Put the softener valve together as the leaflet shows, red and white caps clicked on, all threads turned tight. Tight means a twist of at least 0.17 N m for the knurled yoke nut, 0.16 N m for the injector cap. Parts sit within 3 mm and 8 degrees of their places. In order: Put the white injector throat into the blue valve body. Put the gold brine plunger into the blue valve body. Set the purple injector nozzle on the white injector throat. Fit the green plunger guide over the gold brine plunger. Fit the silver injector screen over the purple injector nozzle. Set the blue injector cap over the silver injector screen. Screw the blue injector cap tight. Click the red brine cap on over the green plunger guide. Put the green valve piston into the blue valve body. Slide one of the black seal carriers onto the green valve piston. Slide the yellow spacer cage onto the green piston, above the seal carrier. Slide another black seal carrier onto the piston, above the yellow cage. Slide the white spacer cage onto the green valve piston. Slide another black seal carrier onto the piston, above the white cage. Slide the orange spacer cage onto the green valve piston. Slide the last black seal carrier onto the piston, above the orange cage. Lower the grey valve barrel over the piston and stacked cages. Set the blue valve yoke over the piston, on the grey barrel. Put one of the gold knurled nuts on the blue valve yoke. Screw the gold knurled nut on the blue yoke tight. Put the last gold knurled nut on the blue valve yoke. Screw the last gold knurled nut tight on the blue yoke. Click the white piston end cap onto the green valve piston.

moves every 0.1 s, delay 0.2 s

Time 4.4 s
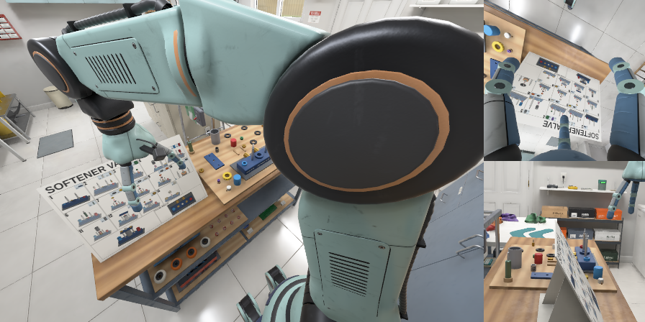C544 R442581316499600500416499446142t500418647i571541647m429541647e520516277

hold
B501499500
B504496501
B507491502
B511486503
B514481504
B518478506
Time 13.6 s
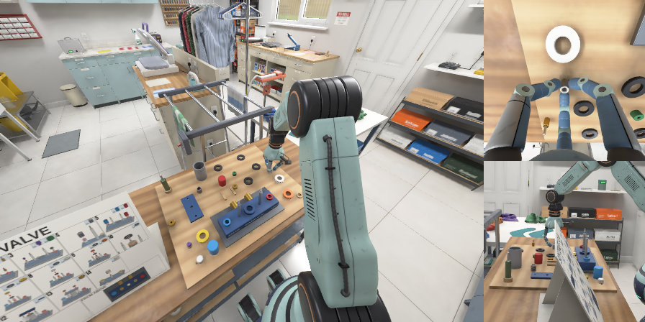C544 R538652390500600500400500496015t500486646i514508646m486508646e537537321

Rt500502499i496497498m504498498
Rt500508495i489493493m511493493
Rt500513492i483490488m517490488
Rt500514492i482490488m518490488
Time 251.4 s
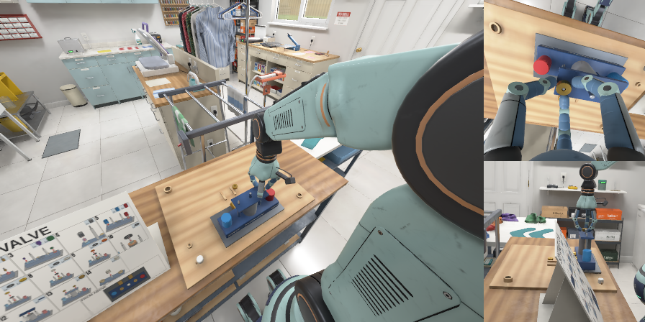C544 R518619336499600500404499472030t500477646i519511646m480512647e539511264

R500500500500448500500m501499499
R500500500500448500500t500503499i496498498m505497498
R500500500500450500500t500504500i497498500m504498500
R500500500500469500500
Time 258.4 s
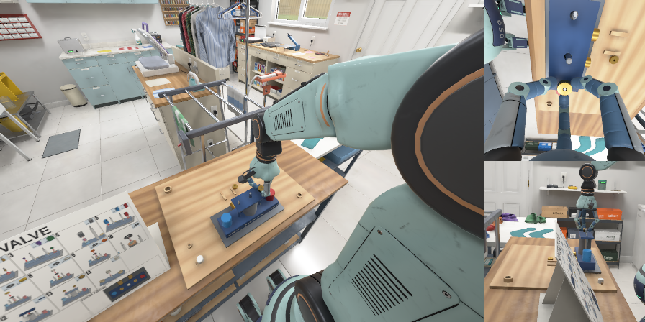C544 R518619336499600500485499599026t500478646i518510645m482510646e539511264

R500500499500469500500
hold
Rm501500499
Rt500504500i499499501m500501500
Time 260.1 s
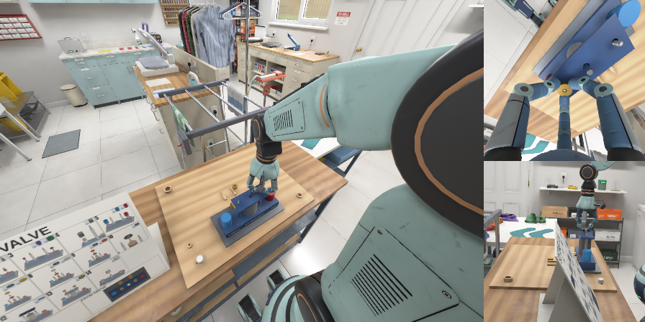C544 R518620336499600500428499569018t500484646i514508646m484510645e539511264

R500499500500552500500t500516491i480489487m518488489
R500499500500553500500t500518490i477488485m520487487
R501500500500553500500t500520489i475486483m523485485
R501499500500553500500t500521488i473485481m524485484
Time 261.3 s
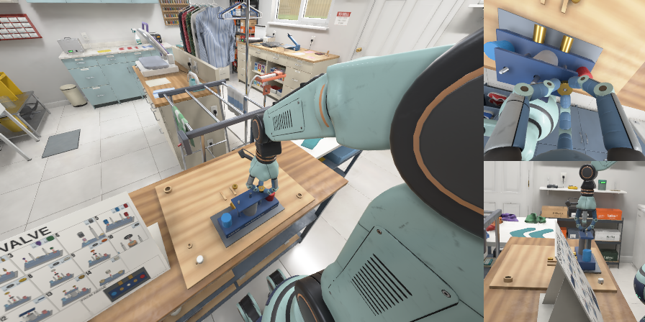C544 R518620336499600501593500536018t500484646i516506646m486511645e539511264

R501499499499522500500i471488481m521482485
R501499499499522500500
R501499499500521500500i470491481m519479484
R501499499500521500500
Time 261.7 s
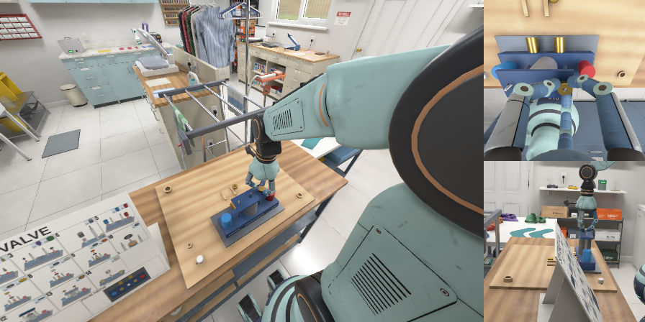C544 R518620336499600500600501499018t500484646i516504645m487512645e539511265

R501499499500522500500i470494482m518477484
R501499499500522499500
R501499499500522499500t501521488i469497482m519477484
R502499499500521500500
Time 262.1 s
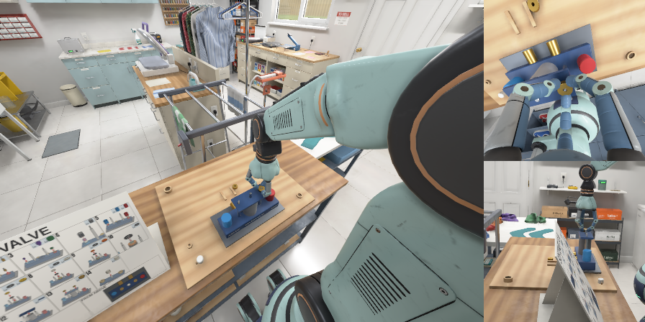C544 R518620336499600500595501468017t500484646i516502645m485511645e539511265

R502499499500515500500t501521488i468498482
R501499498500510500500
R501499498500508500500t501521487i468499481m519478483
R502499498500508500500t501521487i467500481
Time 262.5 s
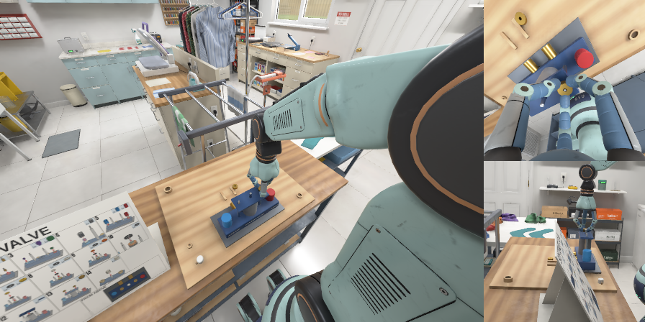C544 R518620336499600501584501446017t500485646i516502645m485510645e539511265

R502499498500508500500t501521488
R502499498499507500500
R501500499500498500500t501521488i466501481m519477483
Rt501521488i466502481
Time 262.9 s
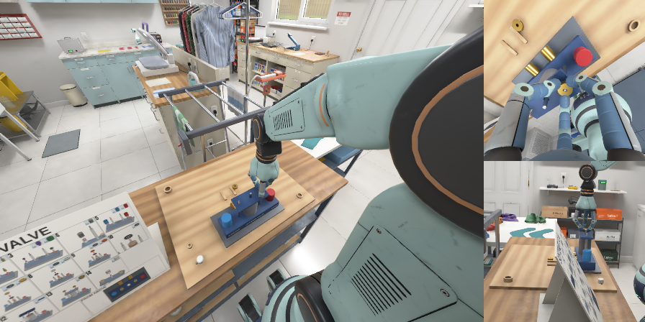C544 R518620336499600501577501436017t500485645i516502645m485510645e539511265

Rt501520488
Rt501520488
Rt501520488i466502481
R500500499500500500500t501520488
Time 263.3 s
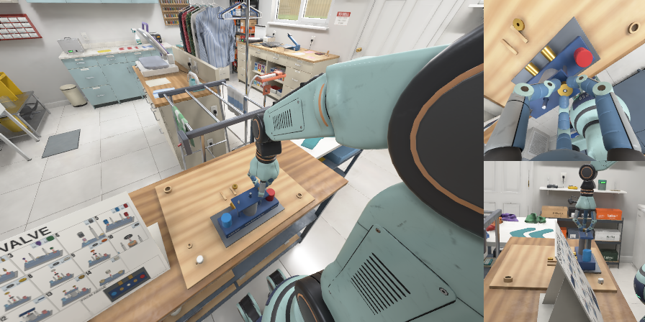C544 R518620337499600501579501438017t500485645i516503645m483509645e539511265

Rt502520489m521477482
Rt502519489
Rt502519489i466502481
Rt501515492i471501485m520483486
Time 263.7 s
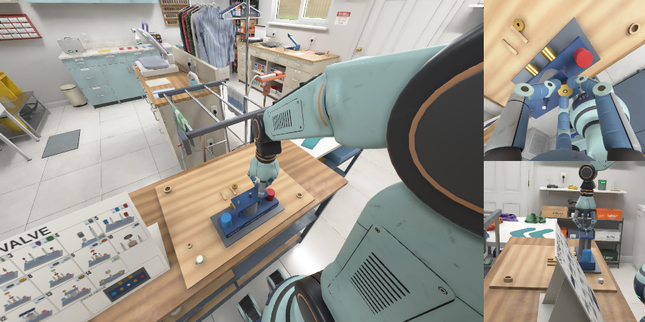C544 R518620337499600501579501439017t500486645i515505645m482509645e539511265

Rt500506497i488500496m507492496
Rt500499500i501500500m499500500
Rt500497500i502502500m498501500
Rt500496500i503503500m496502500
hold
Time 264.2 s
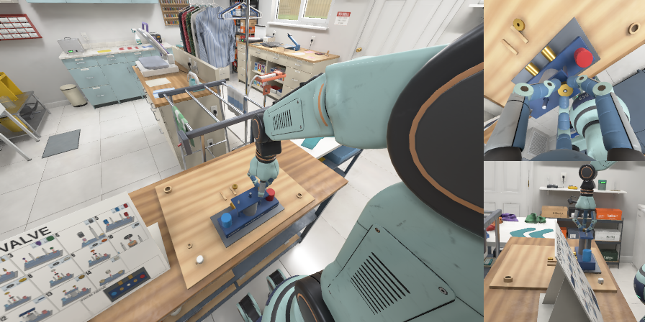C544 R518620337499600501579501438019t500484645i517504646m482510646e539511265

Rm499500500
Rm501499500
Rt500497500i501503500m501500500
Rt500496501i502504501
Ri502504501m500501501
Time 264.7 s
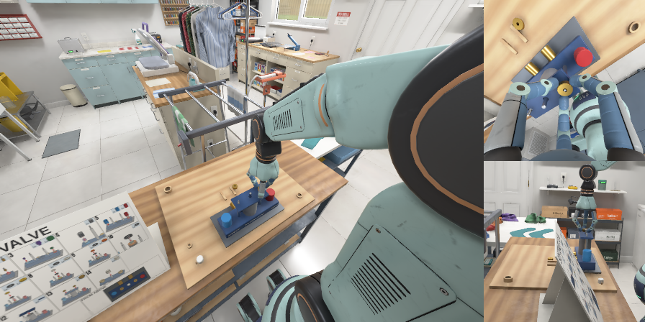C544 R518620337499600501579501438027t500481645i519507646m479511646e539511265

Rt500498501m499501501
Ri500502500
Rt500499500
Rt500499500i500501500
hold
R500501501500501500500
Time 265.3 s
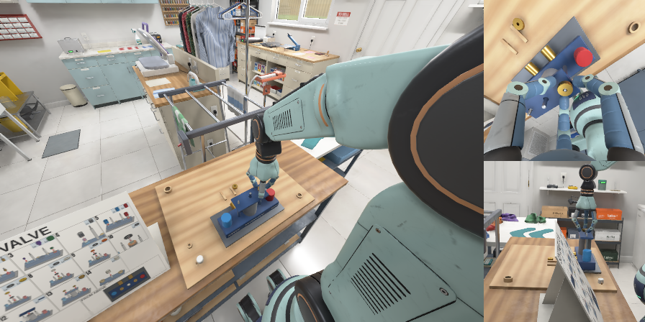C544 R518620337499600501579501438032t500476646i521512647m479512647e539511265

hold
hold
R500489499
R500477500
R497471504500498500500
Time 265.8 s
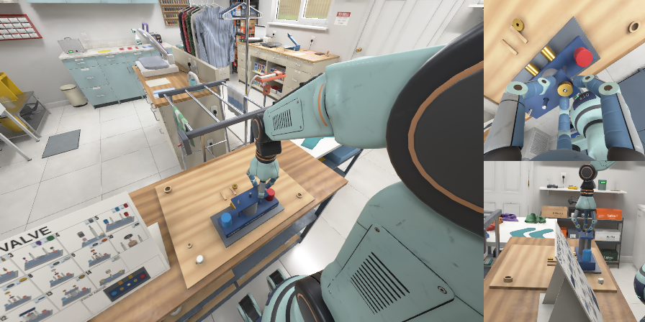C544 R518620337499600501578501438033t500476646i521512647m479512647e539511265

R493472508500494500500t500499500
R493483508500480500500
R495496505500465500500
R496503504499460500500
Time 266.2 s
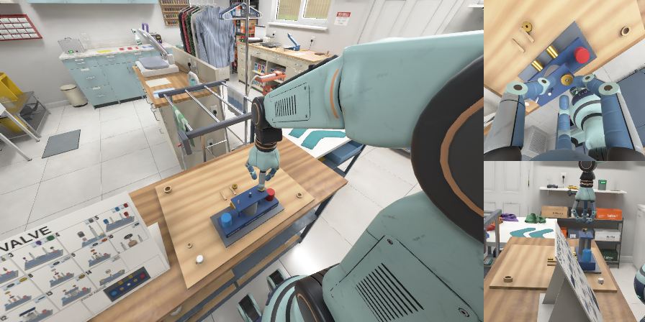C544 R517609338499600501581501441033t500475646i521512647m479512647e540511262

R495505505499459500500
R494508507500460500500
R494510507500460500500
R493511508500460500500
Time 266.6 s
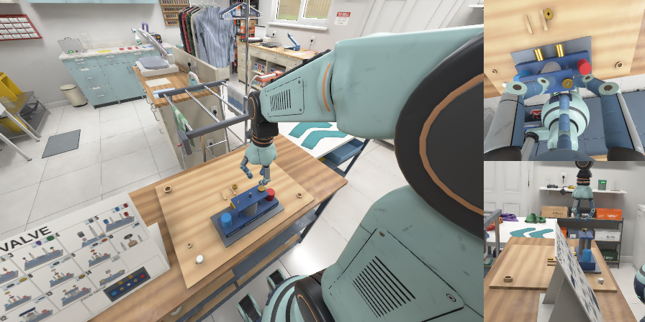C544 R515608340499600500599501485033t500475646i521512647m479512647e539511265

R493512509500459500500
R492513509500460500500
R492513508500460501500
R492513508500459501500
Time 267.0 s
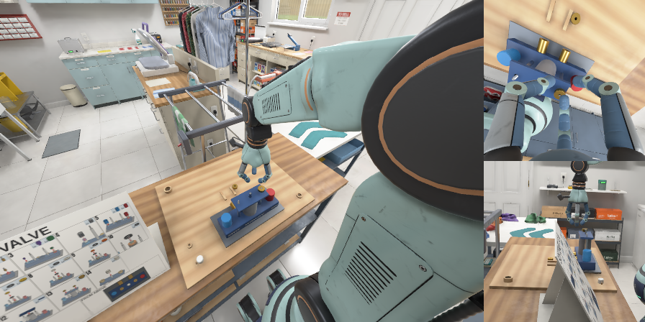C544 R512613344500600499586501552033t500475646i521512647m479512647e537512271

R493513509500460500500
R492513509500460500500
R492513508500460500500
R492512508500459500500
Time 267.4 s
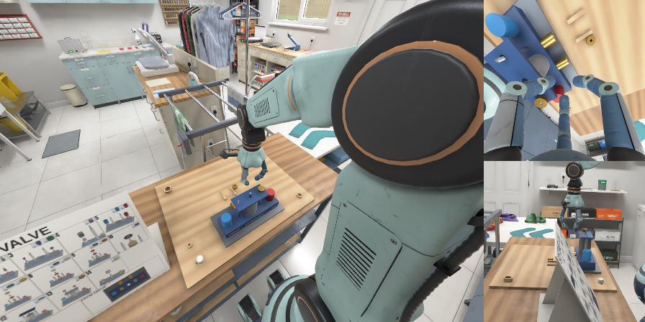C544 R509618347500600499548501588033t500475646i521512647m479512647e534513277

R492512508500459500500
R492513509500460501500
R493513509500460501500
R493513509500460500500
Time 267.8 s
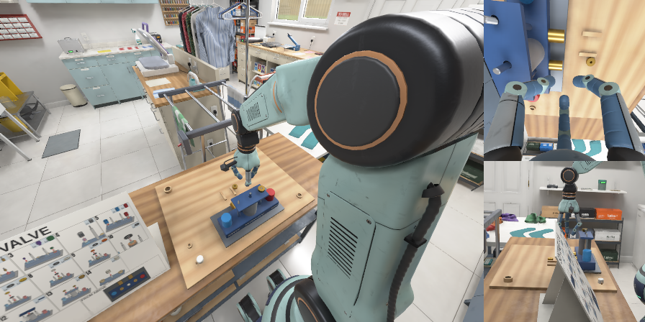C544 R505625351501600499481501598033t500475646i521512647m479512647e532516283

R492513508500459500500
R492513508500459500500
R492513509500460501500
R492512509500460501500
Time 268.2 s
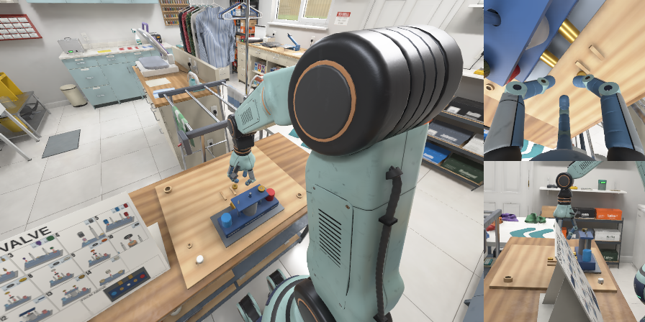C544 R501630355501600499428501570033t500475646i521512647m479512647e529518289

R492513508500459500500
R492513508500460500500
R493512509500460501500
R493513509500459501500
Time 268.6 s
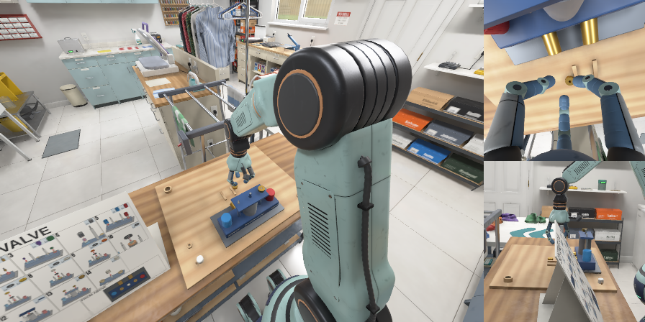C544 R498635359500600500403500523033t500475646i521512647m479512647e526521295

R493512508501461501500
R494509505501465500500
R496508503500470500500
R497511503500482500500
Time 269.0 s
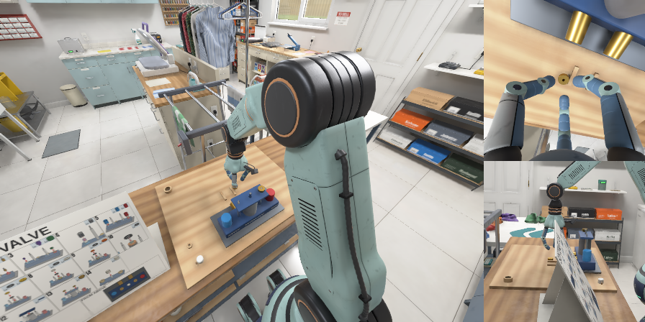C544 R495641363500600500410500457033t500475646i521512647m479512647e523525300

R498515504
R498511502
hold
hold
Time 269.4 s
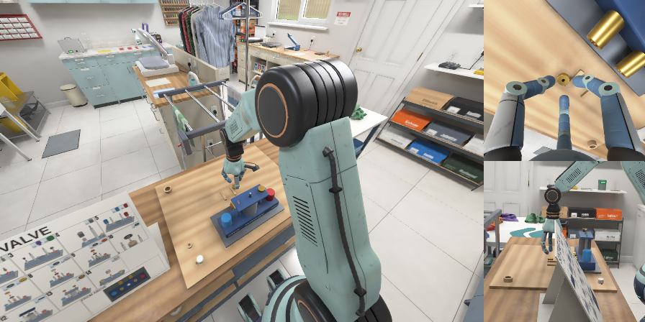C544 R493647364500600500426500433033t500475646i521512647m479512647e521527304

hold
R500507500
R500514501
R500516501
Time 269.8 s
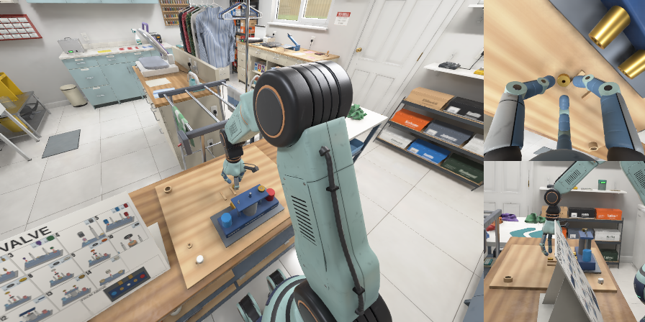C544 R493647364500600500426500433033t500475646i521512647m479512647e521528304

R500512500
R500507499
Ri501501500
Rm500501500
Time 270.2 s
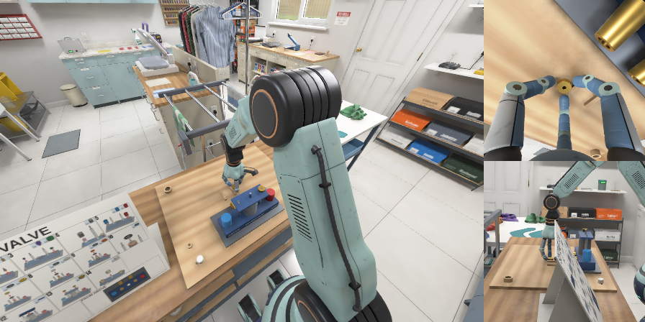C544 R493653365500600500426500433033t500475646i521512647m478512647e519530307

Rt500505500i496499500
Rm501500500
Rt500505500
Rt500505500i496498500
Rt500505500i496498500
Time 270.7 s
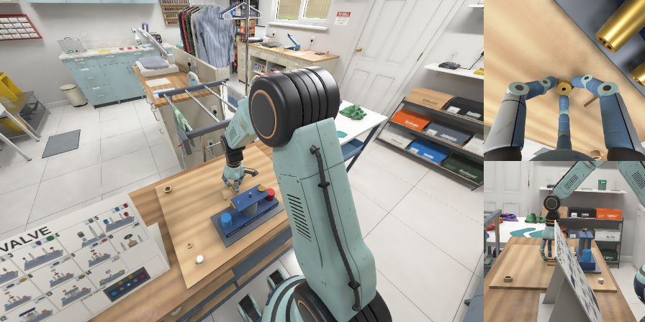C544 R493654365500600500426500433030t500478646i519510646m478512647e519530308

Rt500505500i496498500
Rt500502499i497498499m504499499
Rt500507496i490494494m512494495
Rt500512493i484491490m518491491
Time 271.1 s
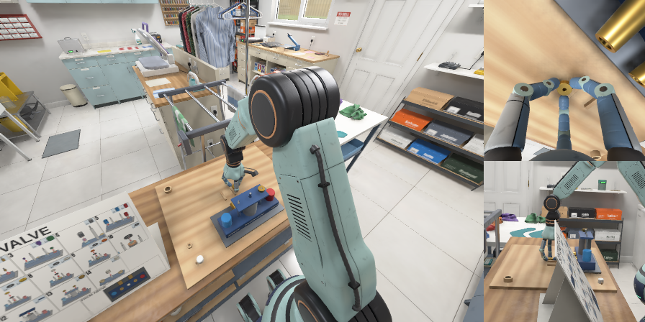C544 R493654365500600500425500433024t500483647i516509647m478512647e519530307

Rt500511495i487492493m514493494
Rt500511494i487491492m515494493
Rt500513493i486489491m516493492
Ri485489491m517493492
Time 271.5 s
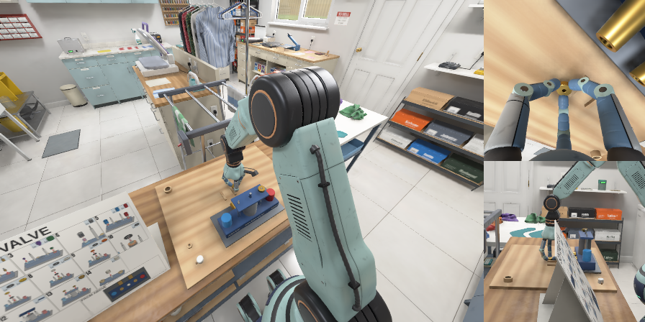C544 R493654365500600501425500433019t500484646i513509645m481509645e519530307

hold
hold
R501489499
R501476497500499500500
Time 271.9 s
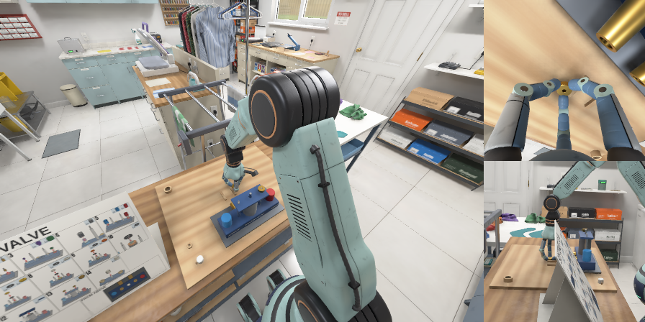C544 R493654365500600501425500433019t500484645i513509645m481509645e519530307

R501466491500494500500i486488491m517493492
R502461484500488500500t500508497i490491494m511496496
R504459474499479500500t500510496i488490493m512495495
R505461467499470500500t500512495i486489491m513493494
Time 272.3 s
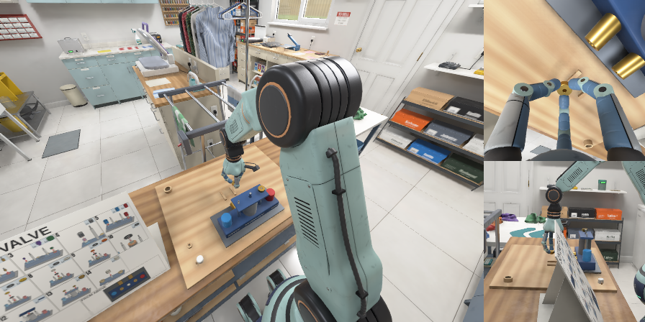C544 R493643362500600501430500429019t500484645i514508646m482510645e522526302

R505461463499467500500t500514493i483489489m515492492
R505461462499467500500m514492492
R506460462499468500500m514491493
R506461462499468500500
